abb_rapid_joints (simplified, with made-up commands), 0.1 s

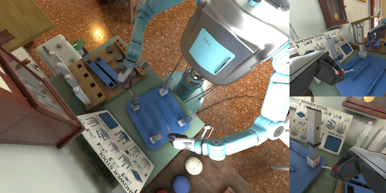R joints 27 42 -38 107 30 -54 58, 509 -184 855, 7 41 -91, 99 -11 3, 4, tips 16 34 124, 16 60 125, 7 45 63. L joints 33 41 -32 92 80 -49 -6, 517 170 890, -7 -49 -87, -87 46 -19, 4, tips 15 -33 124, 16 -59 125, 7 -45 62. Torso joints 330. Base. Camera 714 96 1732, -26 -19 -95, -74 67 7
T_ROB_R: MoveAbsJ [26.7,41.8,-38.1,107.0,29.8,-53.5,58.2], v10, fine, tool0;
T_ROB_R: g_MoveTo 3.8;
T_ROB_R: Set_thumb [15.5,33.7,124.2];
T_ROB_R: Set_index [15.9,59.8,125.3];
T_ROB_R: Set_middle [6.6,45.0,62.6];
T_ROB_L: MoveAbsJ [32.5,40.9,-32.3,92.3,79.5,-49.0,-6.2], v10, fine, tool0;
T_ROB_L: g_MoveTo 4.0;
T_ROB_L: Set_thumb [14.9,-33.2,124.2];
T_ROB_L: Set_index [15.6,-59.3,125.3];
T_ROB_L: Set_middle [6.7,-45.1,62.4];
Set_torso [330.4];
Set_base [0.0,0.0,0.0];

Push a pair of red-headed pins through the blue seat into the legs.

T_ROB_R: MoveAbsJ [23.6,39.9,-36.3,102.6,31.6,-45.0,59.4], v200, fine, tool0;
T_ROB_R: g_MoveTo 0.0;
T_ROB_R: Set_thumb [17.6,51.1,118.3];
T_ROB_R: Set_index [18.6,42.6,119.0];
T_ROB_R: Set_middle [6.5,45.1,62.5];
T_ROB_L: MoveAbsJ [34.5,37.4,-30.4,77.3,87.7,-50.4,-13.6], v600, fine, tool0;
T_ROB_L: g_MoveTo 0.0;
T_ROB_L: Set_thumb [16.8,-50.6,118.3];
T_ROB_L: Set_index [18.7,-41.2,118.2];
T_ROB_L: Set_middle [6.6,-45.1,62.3];
Set_base [-0.1,-0.2,0.0];
